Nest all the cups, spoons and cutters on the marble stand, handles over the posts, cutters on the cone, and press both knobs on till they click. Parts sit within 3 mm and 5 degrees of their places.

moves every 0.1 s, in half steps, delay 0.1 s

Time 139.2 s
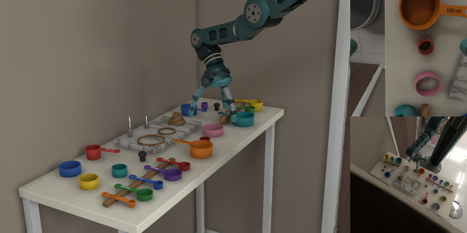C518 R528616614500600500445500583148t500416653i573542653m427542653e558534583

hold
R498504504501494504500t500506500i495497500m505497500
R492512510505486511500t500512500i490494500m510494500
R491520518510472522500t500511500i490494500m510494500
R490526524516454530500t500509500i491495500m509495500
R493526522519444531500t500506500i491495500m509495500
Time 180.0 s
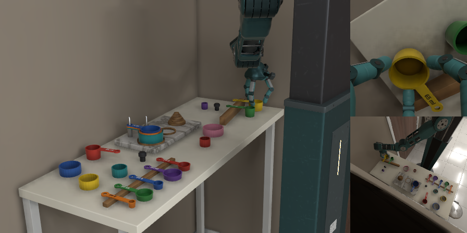C518 R578637712500600500400500499056t500464652i532518653m469518652e557576646

Rt500509498m511494497
Rt500508498
hold
Ri490494497
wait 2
R500496500
R500484500e499484503
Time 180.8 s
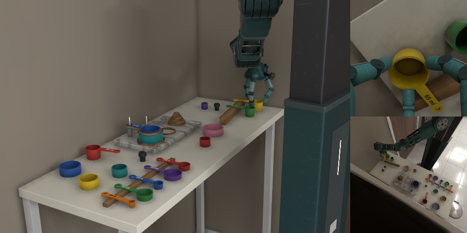C518 R578637712500600500400500499054t500465652i531518652m470517652e557576646

R500468500e499466503
R500456500e499454503
R499454498e500454500
R499458498e500456500
R500472500e498468501
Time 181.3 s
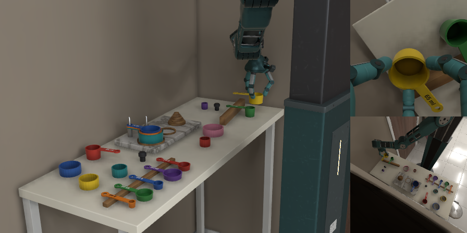C518 R578628712500600500400500499054t500465652i531518652m470517652e557568646

hold
R500498500
hold
hold
R484498494500502500500
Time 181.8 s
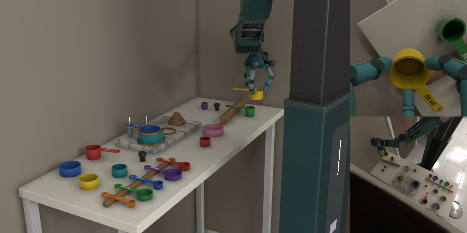C518 R578625712500600500400500499054t500465652i531518652m470517652e557564646

R464498491500504500500
R438500485500508500500
R417500479500512500500
R401500474499518498500
R392498470498522501500
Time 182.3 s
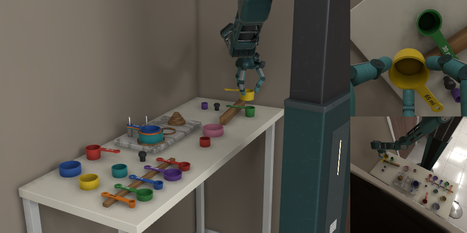C518 R566624709500600501400500505054t500465652i531518652m470517652e551567643

R387498471498522501500
R390502472498520501500
R402518475498514501500
R423536480500510500500
R456542489
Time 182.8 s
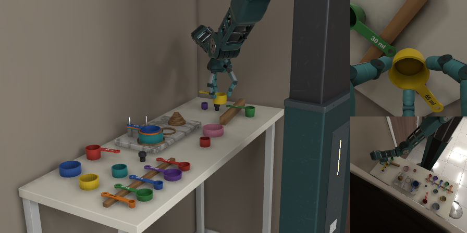C518 R537626701500600500403500523054t500465652i531518652m470517652e537566642

R484536494
R497522499
hold
hold
hold
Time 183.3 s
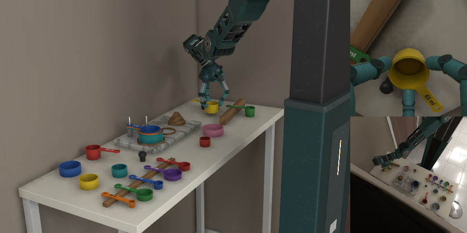C518 R531634700500600500403500525054t500465652i531518652m470517652e534564642

R500506500
R500512500
R502514499
R500514500
R500510500
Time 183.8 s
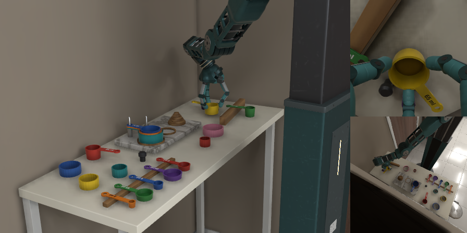C518 R531636700500600500403500525054t500465652i531518652m470517652e533564642

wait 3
Rt500506499i492495498m508495498
Rt500502499i497498499m503498499
Rt500499500i501500500m499500500
Rt500499500i501501500m499501500
Rt500498500i501501500m498501500
Rt500498500i502501500m498501500
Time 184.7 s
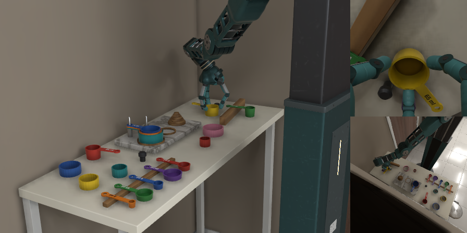C518 R531637700500600500403500525058t500463652i532519652m468518652e533563643

Rt500495500i504502500m496502500
hold
Rm497502500
hold
Rt500499500
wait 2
R500496500
R500482500e501488494
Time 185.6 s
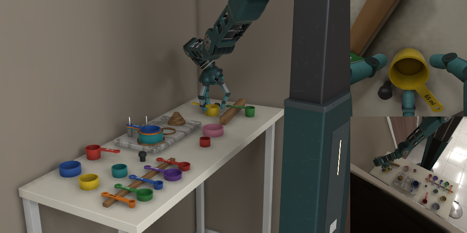C518 R531637700500600500403500525067t500458652i536521652m464521652e533563643

R500466500e501474494
R500454500e501468494
R501456497e501470494
R502462499e501466497
R500472500500498500500e500460500
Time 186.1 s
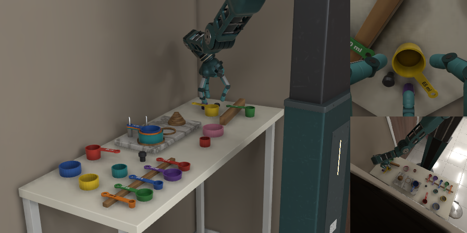C518 R531628700500600500403500525067t500458652i536521652m464521652e534558642

Re499466503
hold
hold
hold
hold
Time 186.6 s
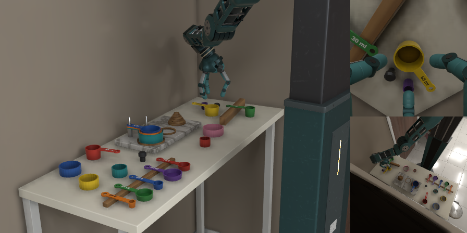C518 R531624700500600500403500524067t500458652i536521652m464521652e533551643

R500502500500484500500
R500504500500464500500
R500506500500444500500
R500508500500432500500
R501508497500424500500
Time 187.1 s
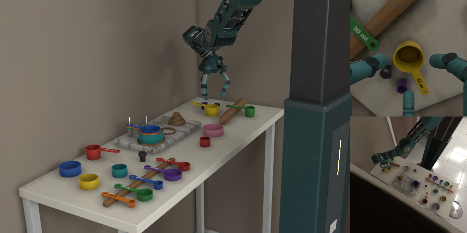C518 R531625700500600500400500500067t500458652i536521652m464521652e534557638

R499508498502422499500
R500506500502424499500
R500506500500424500500
R502506499500424500500
R502508499500424500500
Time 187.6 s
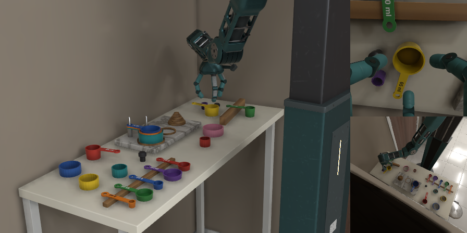C518 R531627700500600500424500434067t500458652i536521652m464521652e538569626

R502508499500424500500
R500508500501426502500
R500508500501438502500
R500506500500456500500
R502504499500476500500
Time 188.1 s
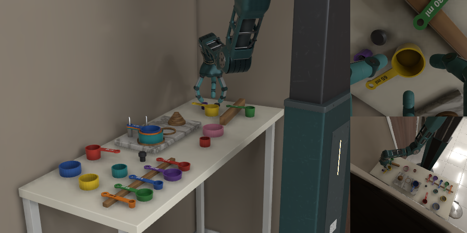C518 R531629700500600500482500402067t500458652i536521652m464521652e544574619

R502502499
R500500500500498500500
hold
hold
R500514500500502500500
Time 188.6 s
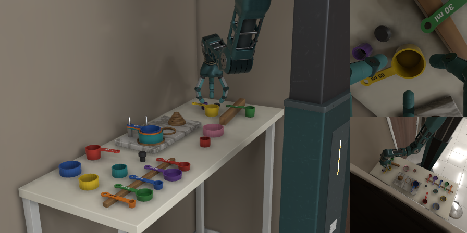C518 R531630700500600500493500400067t500458652i536521652m464521652e545574618

R500528500t500502500i499499500m502499500
R499534498t500503500i496498500m504498500
R500530500t500502500i499499500m501499500
R500520500t500505500i496498500m504498500
Ri496498500m504498500
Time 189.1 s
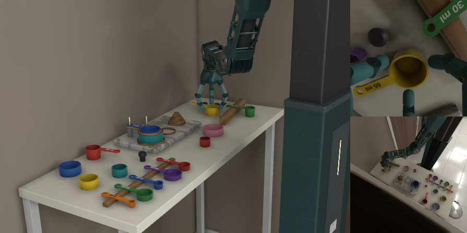C518 R531637700500600500492500400062t500460652i534520652m466520652e545574618

Rt500505500
Rt500501500i499500500m501500500
Rt500503499i496498499m504497499
Rt500506498i491495497m509495497
Rt500508498i489494497m511494497
R500496500
R500480500
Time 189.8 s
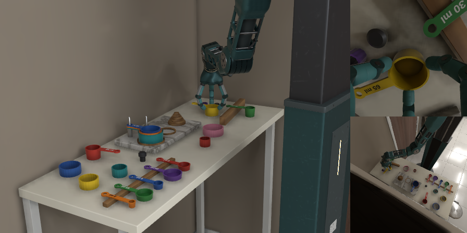C518 R531637700500600500492500400054t500465652i531518652m469518652e545574618

R499458498
R492430489
R482412474
R461418447
R441436419
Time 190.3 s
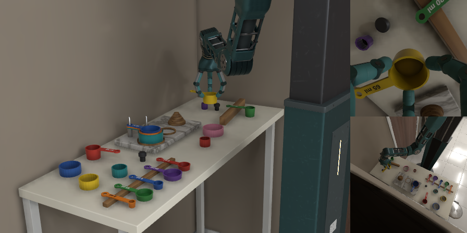C518 R529621696500600501492501400054t500465652i531518652m469518652e544575616

R429466401497498499500
R425488396497496499500
R423498393498494501500
R423500393498494501500
R424502394497494499500
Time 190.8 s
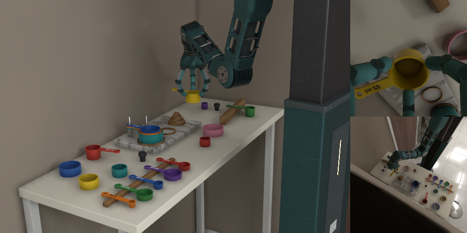C518 R510614670500600501495501400054t500465652i531518652m469518652e541581601

R421502394497494499500
R423502396498494501500
R424502394498494501500
R424500394
R424500394498496501500
